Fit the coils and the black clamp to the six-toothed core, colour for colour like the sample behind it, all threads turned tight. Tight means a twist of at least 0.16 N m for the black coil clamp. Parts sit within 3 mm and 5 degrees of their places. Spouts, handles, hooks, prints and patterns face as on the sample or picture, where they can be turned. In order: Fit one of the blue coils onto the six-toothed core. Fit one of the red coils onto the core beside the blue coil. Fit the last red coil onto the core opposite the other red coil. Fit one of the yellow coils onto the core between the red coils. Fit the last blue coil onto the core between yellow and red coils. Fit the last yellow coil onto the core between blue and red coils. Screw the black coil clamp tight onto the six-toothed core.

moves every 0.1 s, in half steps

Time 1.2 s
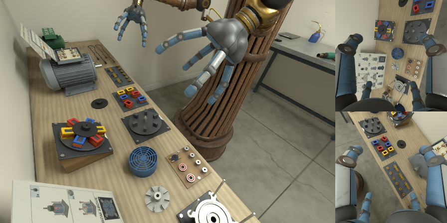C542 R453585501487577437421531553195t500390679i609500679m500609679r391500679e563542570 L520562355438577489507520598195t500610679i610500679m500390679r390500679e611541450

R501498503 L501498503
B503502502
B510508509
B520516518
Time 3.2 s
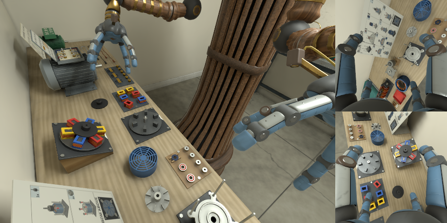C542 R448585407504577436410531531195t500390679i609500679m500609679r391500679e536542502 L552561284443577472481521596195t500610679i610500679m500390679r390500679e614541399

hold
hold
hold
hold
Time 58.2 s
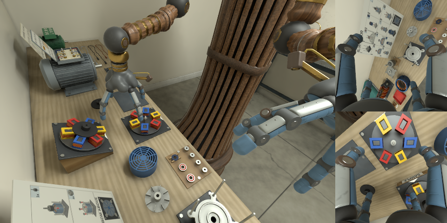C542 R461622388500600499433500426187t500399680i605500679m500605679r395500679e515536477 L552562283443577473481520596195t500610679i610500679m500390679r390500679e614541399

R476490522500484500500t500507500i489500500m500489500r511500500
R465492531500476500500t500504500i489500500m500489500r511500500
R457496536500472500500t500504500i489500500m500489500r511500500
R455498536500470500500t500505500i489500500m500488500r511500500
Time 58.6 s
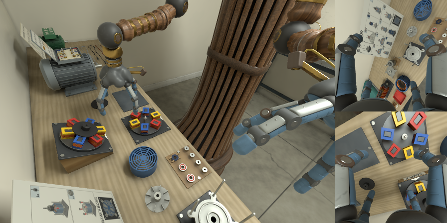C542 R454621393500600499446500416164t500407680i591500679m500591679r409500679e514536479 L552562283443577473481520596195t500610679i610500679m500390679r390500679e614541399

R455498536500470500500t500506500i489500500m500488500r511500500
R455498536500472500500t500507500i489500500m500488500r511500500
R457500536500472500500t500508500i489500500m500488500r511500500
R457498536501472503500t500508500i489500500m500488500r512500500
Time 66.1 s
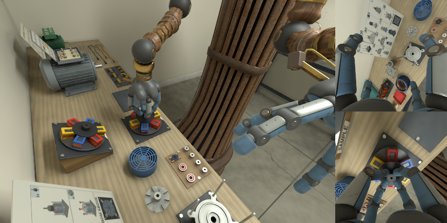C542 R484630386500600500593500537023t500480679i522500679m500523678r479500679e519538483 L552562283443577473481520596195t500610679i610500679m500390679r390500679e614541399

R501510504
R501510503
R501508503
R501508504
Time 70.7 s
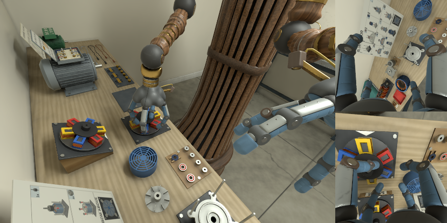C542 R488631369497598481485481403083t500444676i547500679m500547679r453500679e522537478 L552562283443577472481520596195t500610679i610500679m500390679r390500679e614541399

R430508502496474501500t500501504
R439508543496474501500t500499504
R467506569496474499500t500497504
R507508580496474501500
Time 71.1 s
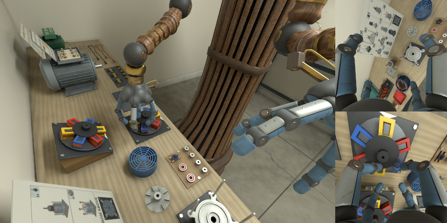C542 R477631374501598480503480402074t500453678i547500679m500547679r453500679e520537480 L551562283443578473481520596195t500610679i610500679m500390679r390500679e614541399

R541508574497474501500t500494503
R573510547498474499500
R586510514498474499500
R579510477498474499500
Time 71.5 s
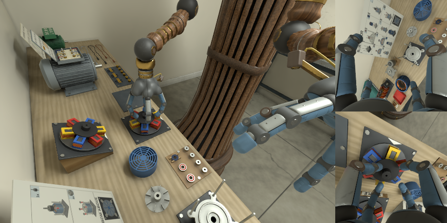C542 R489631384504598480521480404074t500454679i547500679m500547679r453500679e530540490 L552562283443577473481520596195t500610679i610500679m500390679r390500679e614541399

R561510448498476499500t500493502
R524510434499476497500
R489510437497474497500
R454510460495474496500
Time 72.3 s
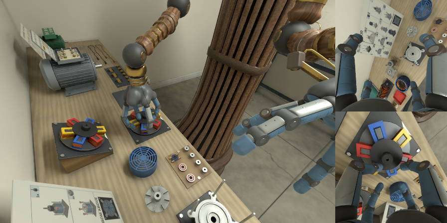C542 R483631375511598484554481418073t500454679i547500679m500547679r453500679e517536478 L552562283443578473481520596195t500610679i610500679m500390679r390500679e614541399

R523510583496474499500
R558512566499474497500t500492502
R580510537499476497500
R582510500499476497500t500491502
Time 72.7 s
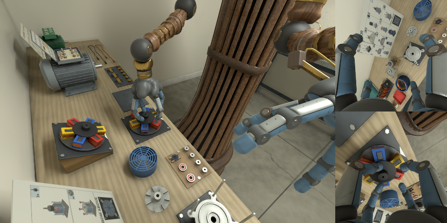C542 R493631387514598485568480430074t500454679i547500679m500547679r453500679e527540489 L552562283443577473481520596195t500610679i610500679m500390679r390500679e614541399

R568512467501474498500
R535512444499474497500
R500512435497474495500
R463510452497474495500t500493502
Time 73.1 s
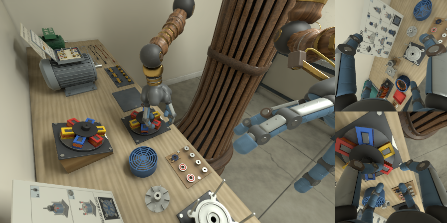C542 R501632376515598489580481443074t500454678i547500679m500547679r453500679e521537480 L552562283443577473481520596195t500610679i610500679m500390679r390500679e614541398

R440508478497474495500e439476455
R435508519497474495500e458486488
R441508552497474497500e482500517
R473510577497474497500
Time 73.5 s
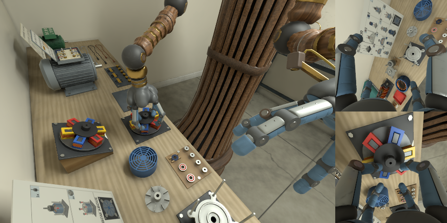C542 R487632377518598493589481459074t500454678i547500679m500547679r453500679e513535477 L551562283443578473481520596195t500610679i610500679m500390679r390500679e614541399

R507508589497474497500
R544510578499474496500
R569510554501476496500
R577510517501476496500
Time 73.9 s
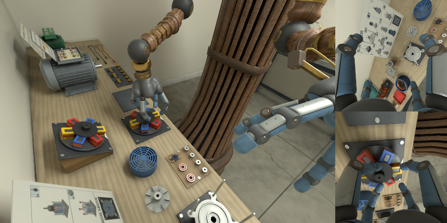C542 R494631392519598495595480477076t500452679i547500679m500547679r453500679e524540488 L552562283443577473481520596195t500610679i610500679m500390679r390500679e614541399

R573512484501474496500
R547512452499474496500t500495502
R512510437499474496500t500496503
R472510444500474494500
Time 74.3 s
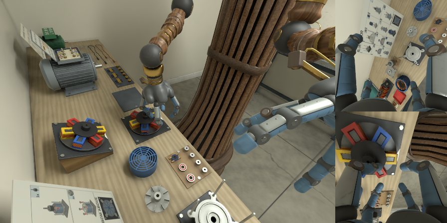C542 R503632383518598499598482494074t500454678i547500679m500547679r453500679e519537481 L552562283443577473481520596195t500610679i610500679m500390679r390500679e614541398

R444510467500474494500t500494503
R434510503498474493500
R435508538497472495500t500490503
R454508571499474496500t500489503
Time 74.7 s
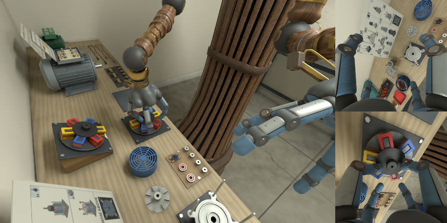C542 R489632382519598503597481513071t500457678i547500679m500547679r453500679e510534475 L552562283443578473481520596195t500610679i610500679m500390679r390500679e614541399

R482508587501476496500t500489503
R504506573501482496500t500490503
R512504546501488498500t500490502
R504504512500492506500t500491502
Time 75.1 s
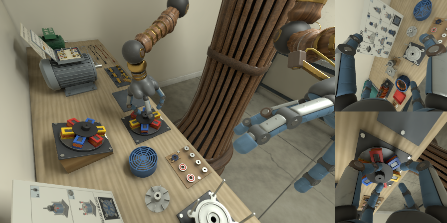C542 R488631395519598504595481526076t500452679i547500679m500547679r453500679e517538485 L552562283443577473481520596195t500610679i610500679m500390679r390500679e614541399

R495506484498498514500
R488508467496500520500t500495501
R485510463494500523500t500497501
R490508473496498518500
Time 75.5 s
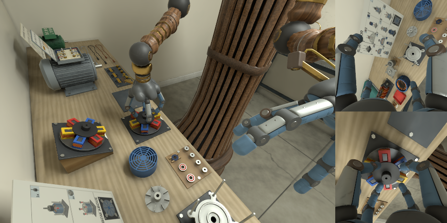C542 R485633389504600501596495527081t500447680i547500679m500547679r453500679e517538483 L552562283443578473481520596195t500610679i610500679m500390679r390500679e614541399

R496506488497498510500t500504499
R499508497t500506499
R501510503t500506498
R501508504t500503499
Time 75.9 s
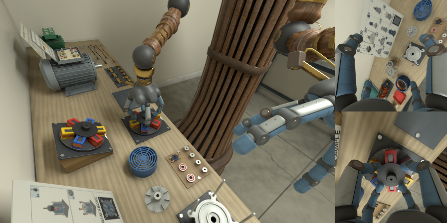C542 R484635387500600500596500528076t500452680i547500679m500547679r454500678e517537482 L552562283443577473481520596195t500610679i610500679m500390679r390500679e614541399

hold
hold
R501506504502512501500t500503500m499497500r501500501
R501506504502530501500t500505500m499495500r504500501
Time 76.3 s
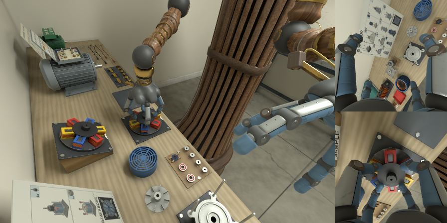C542 R484635387501600500597499524075t500453679i547500679m501547679r454500678e517537482 L552562283443577473481520596195t500610679i610500679m500390679r390500679e614541399

R503506505500556500500t500505500
R503506505500580500500t500499500m499494500r504500500
R503508505502592501500t500499500m499494500r505501500
R501508504502596501500t500502499i498500500m499497499r502501499
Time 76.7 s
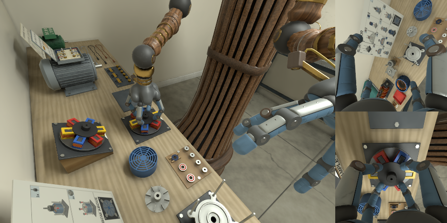C542 R485635386501600499596499470072t500454679i548499679m502546680r456499679e519538482 L552562283443577473481520596195t500610679i610500679m500390679r390500679e614541399

R500508506502598501500t500507498i494501498m498493497r507501498
R500508506502598501500t500509497i489501497m498489496r511501496
R501506504503598499500
R501506504503596499500
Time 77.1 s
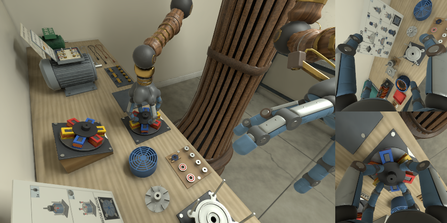C542 R484635387500600499550499413067t500459678i546500678m501545679r456499678e520538481 L552562283443577473481520596195t500610679i610500679m500390679r390500679e614541399

R503506505500596500500
R503506505500598500500
R503506505501598498500
R501506504500596500500
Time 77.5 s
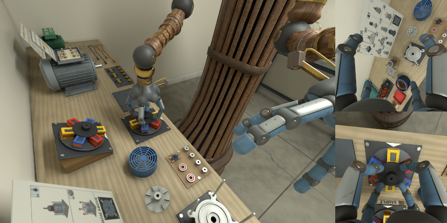C542 R484635387500600500479500402067t500458678i546500678m501545679r456498678e522538481 L552562283443577473481520596195t500610679i610500679m500390679r390500679e614541399

R501506504500596500500
R501506504500598500500
R501506504500598500500
R501506504500598500500
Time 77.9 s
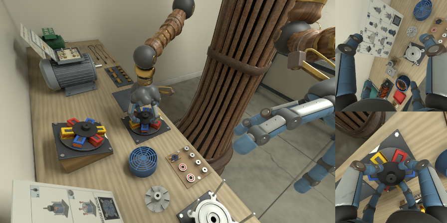C542 R484635387499600500419499441067t500458678i546495678m505544679r456504679e523538480 L552562283443577473481520596195t500610679i610500679m500390679r390500679e614541399

R501508504498600499500
R501506504498600499500
R501506504500600500500
R503506503500600500500
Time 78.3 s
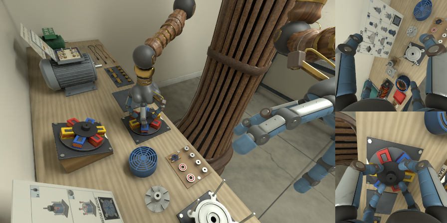C542 R484635387500600500400500510066t500457678i545496678m504543678r457506678e524538480 L552562283443577473481520596195t500610679i610500679m500390679r390500679e614541399

R501506503500600500500
R501506504500594500500
R501506503500570500500
R501506503500544500500
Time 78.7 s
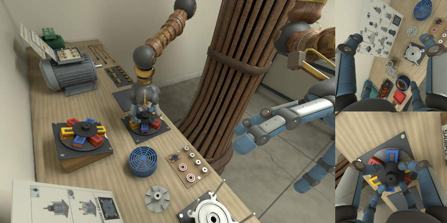C542 R484635387500600500425500566067t500457678i545495678m506544678r456507678e525538479 L552562283443577473481520596195t500610679i610500679m500390679r390500679e614541399

R501506504500524500500
hold
hold
R501502504i492504498m496490497r511493497
R501496504t500499500i499504499m496497499r504493499
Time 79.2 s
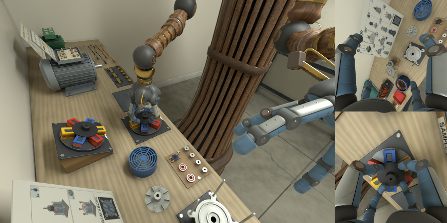C542 R484635387500600500430500572067t500457678i545493678m507544678r455509679e525538479 L552562283443577473481520596195t500610679i610500679m500390679r390500679e614541399

R501478504t500487501i510504500m496511500r491493500
R502456507497502501500t500479500i518504500m496519500r481493500
R505436510492490504500t500481501i519504501m496520501r480496501
R509428518489478507500t500489500r486498500
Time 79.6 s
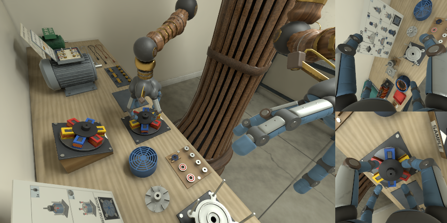C542 R485626387499600498429501570100t500439679i559498679m503559679r441501679e528539484 L552562283443578473481520596195t500610679i610500679m500390679r390500679e614541399

R511426525484464510500m497506500
R513426532480452515500
R512426533481448519500
R512428533482448522500
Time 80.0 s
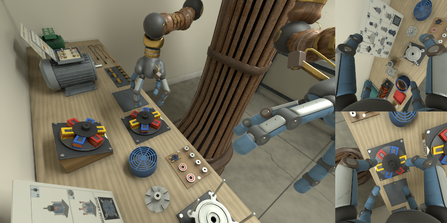C542 R487610393491598483410500543110t500435679i565500679m500565679r435500679e539542499 L552562283443577473481520596195t500610679i610500679m500390679r390500679e614541399

R512438529483454520500
R509450524488464517500
R506468515492476512500
R504486508496488507500
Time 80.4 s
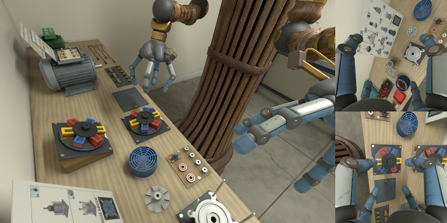C542 R489599397486594470402491518110t500435679i565500679m500565679r435500679e547542510 L552562283443577473481520596195t500610679i610500679m500390679r390500679e614541399

R501496504
R499498504
hold
hold
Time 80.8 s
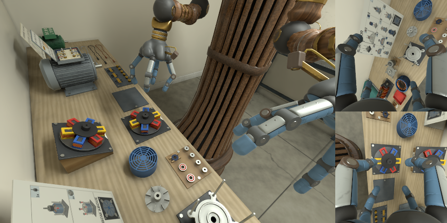C542 R489598397485594469402490516110t500435679i565500679m500565679r435500679e547542511 L552562283443577473481520596195t500610679i610500679m500390679r390500679e614541399

hold
R501498503
hold
hold
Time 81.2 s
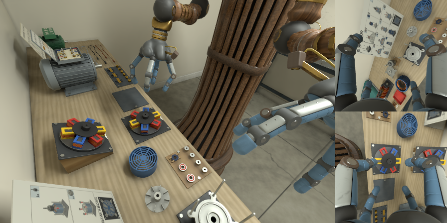C542 R489598397485594469402490516110t500435679i565500679m500565679r435500679e547542511 L552562283443577473481520596195t500610679i610500679m500390679r390500679e614541399

hold
hold
hold
hold
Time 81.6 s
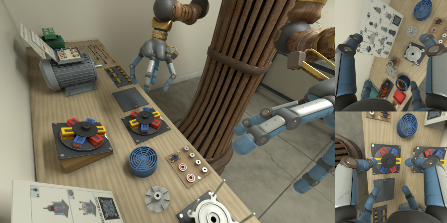C542 R489598397485594469402490516110t500435679i565500679m500565679r435500679e547542511 L552562283443577473481520596195t500610679i610500679m500390679r390500679e614541399

done
